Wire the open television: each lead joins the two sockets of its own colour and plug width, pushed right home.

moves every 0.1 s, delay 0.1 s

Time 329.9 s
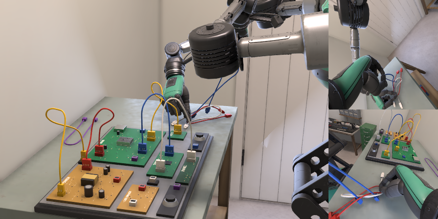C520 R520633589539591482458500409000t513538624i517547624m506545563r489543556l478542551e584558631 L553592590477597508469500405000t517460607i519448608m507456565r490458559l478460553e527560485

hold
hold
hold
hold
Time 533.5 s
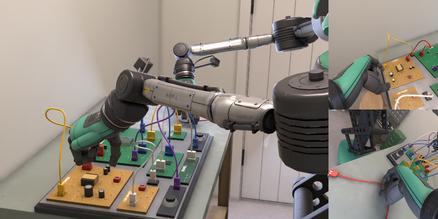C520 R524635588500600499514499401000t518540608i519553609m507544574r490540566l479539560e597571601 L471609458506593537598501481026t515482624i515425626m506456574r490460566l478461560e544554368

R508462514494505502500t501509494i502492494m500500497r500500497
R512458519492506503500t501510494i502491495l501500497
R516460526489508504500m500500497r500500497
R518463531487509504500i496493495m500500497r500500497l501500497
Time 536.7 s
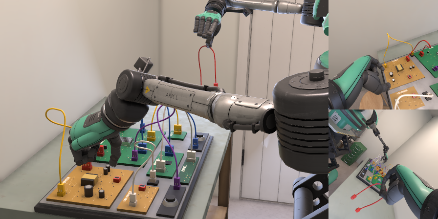C520 R535583607476587457484453413000t517540608i519553609m507545563r489543556l478542551e617555607 L471609458506593537598501481026t515482624i515425626m506456574r490460566l478461560e544554368

hold
R498497497 L500499500
R496493493 L500498500
R494489488 L499497501500501500500
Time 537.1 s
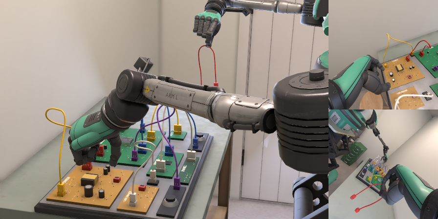C520 R534582606476587457484453413000t517540608i519553609m507545563r489543556l478542551e617555607 L471608458506593537598501481026t515482624i515425626m506456574r490460566l478461560e544554368

R492484482 L499496502
R488479476 L499494503500502500500
R485475471 L499493503
R482470466 L498492504500502499500
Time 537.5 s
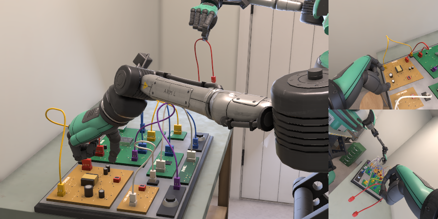C520 R529574596476587458484453413000t517540608i519553609m507545563r489543556l478542551e616554607 L471606459507593537598501479026t515482624i515425626m506456574r490460566l478461560e543554369

R480466461e490498500 L498491504500503499500
R478464458e484498500 L498490505500503500500
R477464456e478499499 L498489505500503501500
R477467454 L498489505500503500500
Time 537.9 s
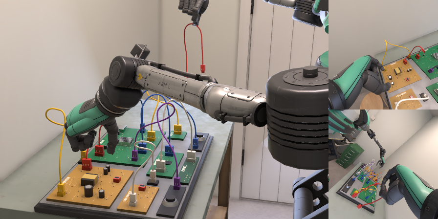C520 R520559579477588458484454413000t517540608i519553609m507545563r489543556l478542551e609554607 L470602461509593536597500475026t515482624i515425626m506456574r490460566l478461560e542554370

R476472453499500501500 L498490505500503500500
R475477452 L498491505500503500500
R474481450 L497490505500503500500
R474487448e468499491 L497491506500503500500
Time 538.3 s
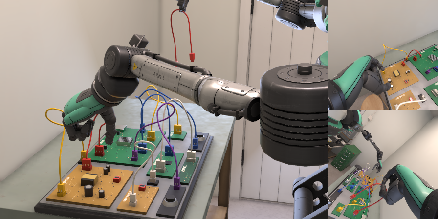C520 R510549558477587457484453413000t517540608i519553609m507545563r489543556l478542551e595555604 L469598464511593536596500471026t515482624i515425626m506456574r490460566l478461560e540553371

R473492447 L497493507500503500500
R473495446500500501500 L497494508500502500500
R472498445 L497495508500502500500
R472500445e465498481 L496497509500503500500
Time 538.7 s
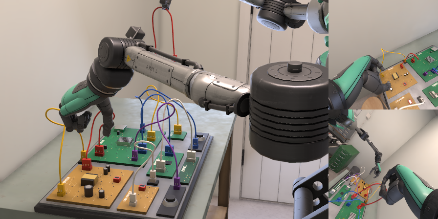C520 R498546534477588458485454413000t517540608i519553609m507545563r489543556l478542551e580555598 L467595467512593535594500467026t515482624i515425626m506456574r490460566l478461560e537553374

R472501445499500501500e465496478 L496498509500503500500
R471501445e465496474 L496499510500503500500
R472501445e465495471 L496499510500503500500
R473504448e468496470 L496500511500503500500
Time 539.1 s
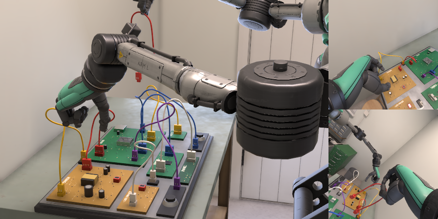C520 R487546511477587457485453413000t517540608i519553609m507545563r489543556l478542551e565552587 L466595471514593535593500463026t515482624i515425626m506456574r490460566l478461560e534554377

R475509452e472498470 L496500510500503500500
R478514459e478501473 L496500510
R481519466e483504477 L496501509500502500500
R485522473e487507481 L497501508500503500500
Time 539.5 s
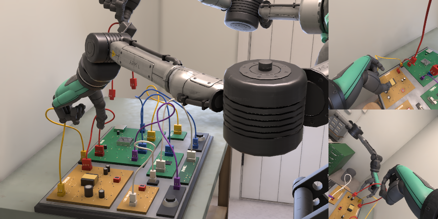C520 R477551492477587457485453413000t517540608i519553609m507545563r489543556l478542551e555552575 L464595475516593534591500459026t515482624i515425626m506456574r490460566l478461560e530555381

R489522480500500501500e492508486 L497501506
R494521487 L498500505500502501500
R497521493 L499501503
R499517497500500500500 L500501502
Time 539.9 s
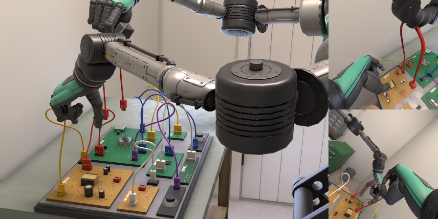C520 R474560486476587457485453413000t517540608i519553609m507545563r489543556l478542551e553556570 L463596477516593533590500457026t515482624i515425626m506456574r490460566l478461560e529555383

R500512499
R500506500 L500501501
hold
L501500500
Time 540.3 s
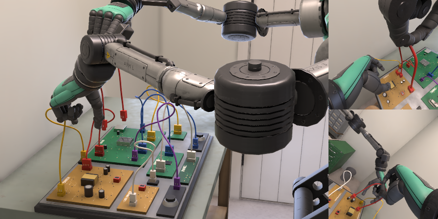C520 R474564485476587457485453413000t517540608i519553609m507545563r489543556l478542551e553558570 L462596478516593533590500457026t515482624i515425626m506456574r490460566l478461560e529555383

hold
L502500502500501500500t500497500i500503500
L509505514496502500500t500495500i500505500
L516510526491503500500t500495500i500505500
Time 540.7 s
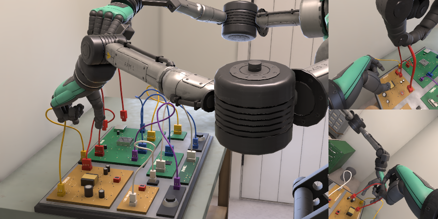C520 R474564485476587457485453413000t517540608i519553609m507545563r489543556l478542551e553558570 L464597480516594531589499455023t515480624i515427626m506456574r490460566l478461560e528556384

Rt501509494 L517510529488503500500t500495500i500505500
L513506523488502501500t500496500i500505500e486495522
Rt501509495 L507502513493501501500t500496500i500506500e491494514
L503500504t500496500i500506500
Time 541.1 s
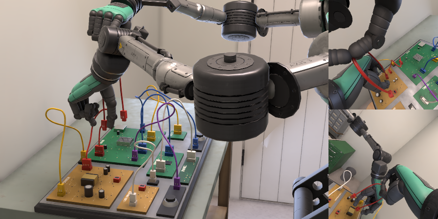C520 R474564486476587457485453413000t517540608i519553609m507545563r489543556l478542551e553558570 L470600489517597516588493453014t515474624i516433626m506457574r490460566l478461560e522554393

Lt500496500i500506500
Lt499496500i500506500
Lt499496500i500506500
Lt500496500i501506500
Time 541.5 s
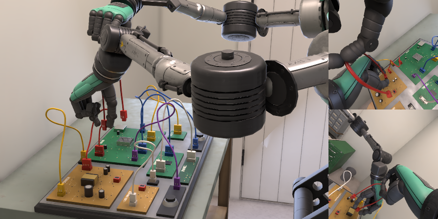C520 R474564485476587457485453413000t517540608i519553609m507545563r489543556l478542551e553558570 L470600489517597517588493453006t515470624i516440626m506456574r490460566l478461560e522554393

Lt500495500i501506500
R500501500 L501501499t500495500i501506500
R502506497 L502507496501498500500t500498499i500504498
R504513493 L504514492503495500500t501494498i501508497m500500498r500500499l501500499
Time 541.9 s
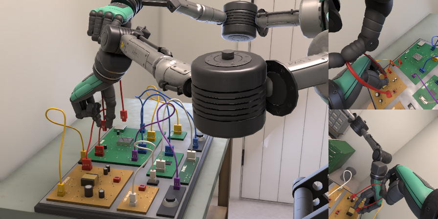C520 R474565485476587457485453413000t517540608i519553609m507545563r489543556l478542551e553559570 L470602488517597517588493454002t515468625i516444627m506456574r490460566l478461560e523555392

R507523487 L507523486506491500500t502489496i502511495m500500497r500500497l501500497
R509530483e503513500 L509530481507487501500t502487496i502511496m500500497
R510534481e504514500 L510533479508486501500t501487496i502512496m500500497r500500497
R509533482e503515498 L510532480508486501500m500500497r500500497l501500498
